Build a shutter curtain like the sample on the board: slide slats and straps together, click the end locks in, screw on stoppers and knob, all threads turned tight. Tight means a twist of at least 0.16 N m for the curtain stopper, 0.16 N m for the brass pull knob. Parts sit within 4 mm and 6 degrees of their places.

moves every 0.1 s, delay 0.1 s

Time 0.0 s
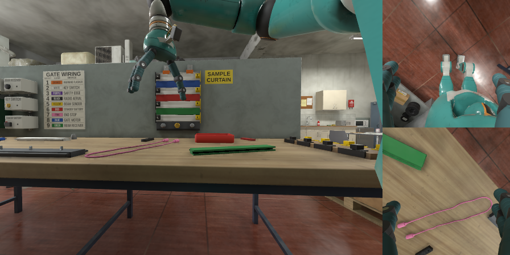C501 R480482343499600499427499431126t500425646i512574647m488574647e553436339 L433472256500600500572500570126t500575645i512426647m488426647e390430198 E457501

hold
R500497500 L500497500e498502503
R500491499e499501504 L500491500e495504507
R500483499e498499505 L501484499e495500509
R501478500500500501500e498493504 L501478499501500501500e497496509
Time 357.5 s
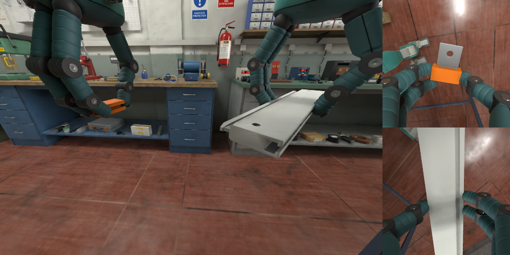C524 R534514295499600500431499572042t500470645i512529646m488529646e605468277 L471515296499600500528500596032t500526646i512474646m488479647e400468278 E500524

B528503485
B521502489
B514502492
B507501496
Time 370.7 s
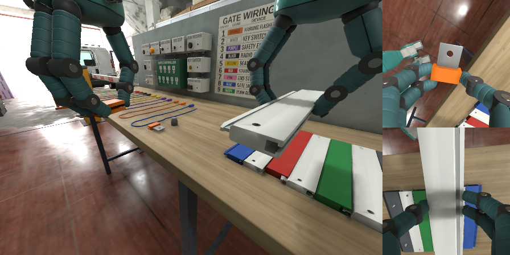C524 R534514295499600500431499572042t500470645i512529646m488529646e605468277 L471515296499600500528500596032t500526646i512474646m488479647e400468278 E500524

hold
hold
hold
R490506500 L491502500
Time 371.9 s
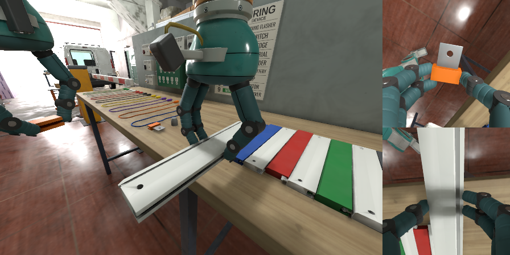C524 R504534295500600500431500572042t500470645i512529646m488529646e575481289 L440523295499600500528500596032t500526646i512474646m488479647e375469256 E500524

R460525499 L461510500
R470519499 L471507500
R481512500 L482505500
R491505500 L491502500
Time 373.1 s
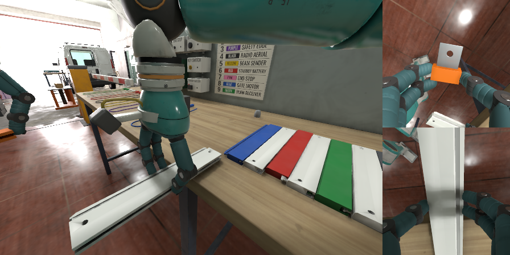C524 R490548296496600499432498573042t500470645i512529646m488529646e566489289 L423527295499600500528501596032t500526646i512474646m488479647e369467245 E500524

R505502505
R504500504
hold
R500500500
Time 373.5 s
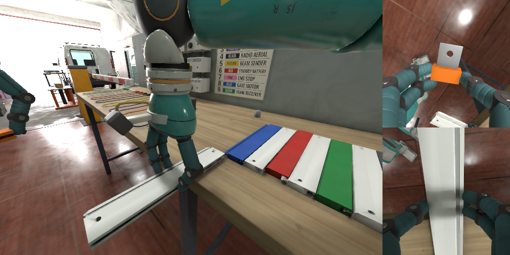C524 R492549298496600499432498573042t500470645i512529646m488529646e567489289 L423527295499600500528501596032t500526646i512474646m488479647e369467245 E500524

hold
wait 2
R502499502
R505499504499500500500
R508499507
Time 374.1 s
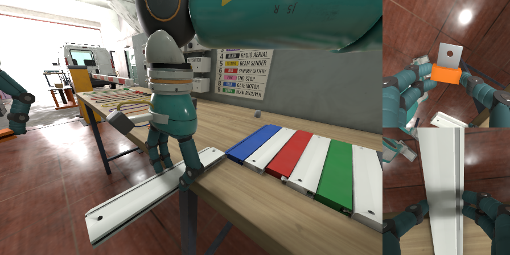C524 R493549299496600498432499573042t500470645i512529646m488529646e568489289 L423527295499600500528501596032t500526646i512474646m488479647e369467245 E500524

R509500508
R509500509
R509500509
R506500506
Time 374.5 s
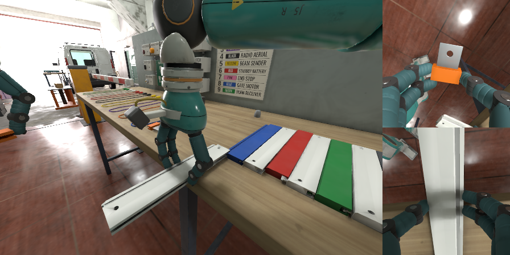C524 R497549302496600498432499573042t500470645i512529646m488529646e571488288 L423527295499600500528501596032t500526646i512474646m488479647e369467245 E500524

Lm500501499
hold
hold
R507500506500500499500
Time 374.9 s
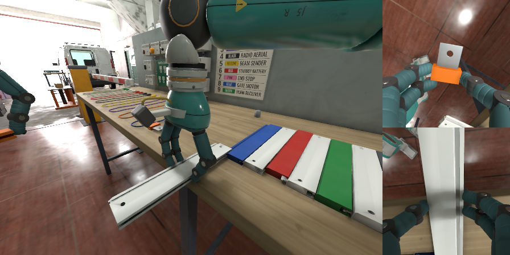C524 R498549303496600498432499573042t500470645i512529646m488529646e572488288 L423527295499600500528501596032t500526646i512474646m488480646e369467245 E500524

R514500512500500498500
R518501516
R519502518
R519501518
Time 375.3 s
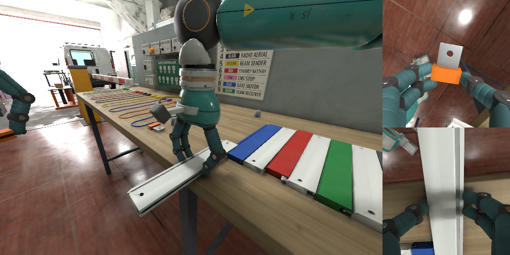C524 R505549309498600498432500573042t500470645i512529646m488529646e576487288 L423527295499600500528500596032t500526646i512474646m488480646e369467245 E500524

R519500518
R517500516
R513500512
R507500506
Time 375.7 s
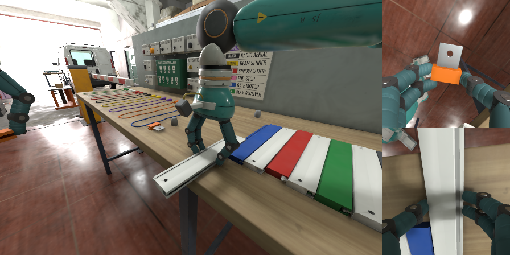C524 R512549316498600498432500573042t500470645i512529646m488529646e580486287 L423527295499600500528501596032t500526646i512474646m488480646e369467245 E500524

R503500502
hold
hold
R499500500499500500500t500520495i500483495m500484496
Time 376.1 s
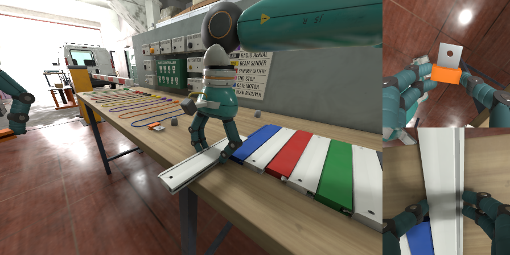C524 R513549317498600498432500573042t500470645i512529646m488529646e581486287 L423527295499600500528501596032t500526646i512474646m488480646e369467245 E500524

R499499500t500507499i500494499m500495499
Rt500499500i500501500m500501500
Rt500498500i500502500m500502500
Rt500497499i500503500m500503500
Rt500497500i500504500m500504500
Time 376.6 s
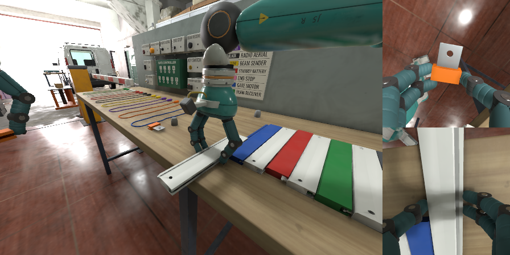C524 R512549317498600497432500573048t500466645i512531646m488531646e580486287 L423527295499600500528501596032t500526646i512474646m488480646e369467245 E500524

Rt500495499i500506500m500507500
Rt500496500
Ri500504500
R499500499m500502501
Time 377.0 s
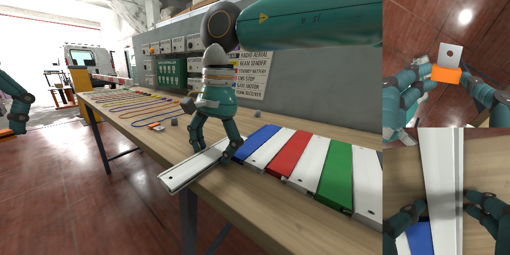C524 R512549317498600497432500573058t500462645i512537646m488537646e580486287 L423527295499600500528501596032t500526646i512474646m488480646e369467245 E500524

R493499492501500499500
R484498484502500498500
R474499476502500498500
R466500469
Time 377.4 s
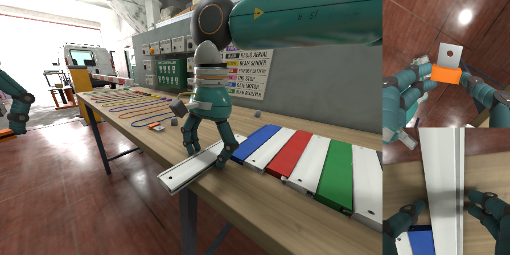C524 R506549310500600499432500573059t500461645i512537646m488538647e576486288 L423527295499600500528501596032t500526646i512474646m488480646e369467245 E500524

R462500466
R462500465
R464500466
R467500468
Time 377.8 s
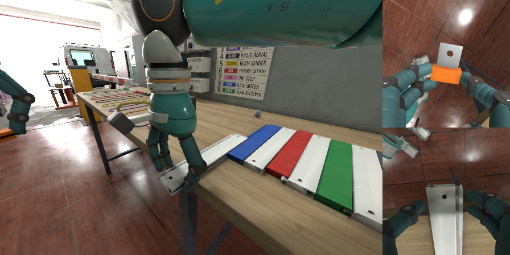C524 R489549295500600500432500573059t500461645i512537646m488538647e563488289 L423527295499600500528501596032t500526646i512474646m488480646e369467245 E500524

R479500473500500500500 L500500500501500499500
R493500477
R507501479e507506499 L500500500500500500500
R518502482500500500500e516507498
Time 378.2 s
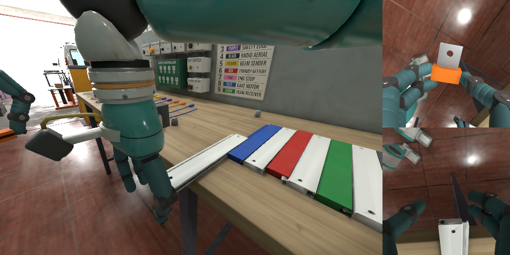C524 R485549284500600500432500573059t500461645i512537646m488538647e559489289 L423527295499600501528500596032t500526646i512474646m488480646e369467245 E500524

R520501493
R518499505
R517500512
R517500515
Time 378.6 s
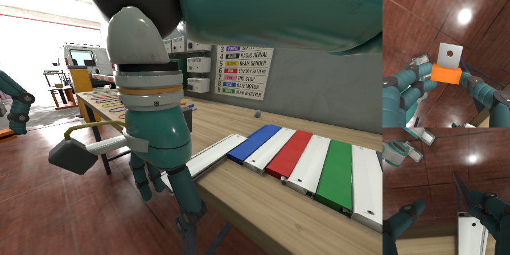C524 R494549285500600500432500573059t500461645i512537646m488538647e567490289 L423527295499600500528500596032t500526646i512474646m488480646e369467245 E500524

R520499519 Lt500492497m500499500
R523499522
R524500522
R524500522
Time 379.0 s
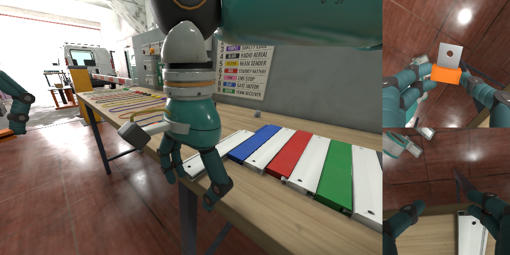C524 R503549293500600500432500573059t500461645i512537646m488538647e576488288 L423527295499600500528500596032t500526645i512474646m488479646e369467245 E500524

R524499522
R524499522
R523500522
R522500521
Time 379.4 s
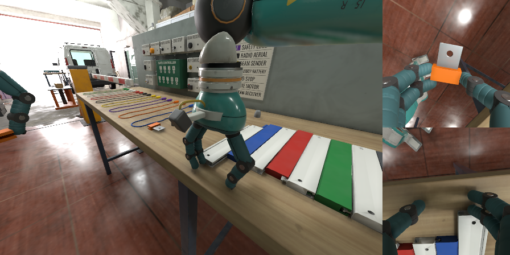C524 R515549304500600500432501573059t500461645i512537646m488538647e585486286 L423527295499600500528500596032t500526645i512474646m488479646e369467245 E500524

R517500517
R512500512
R509500509
R507500507
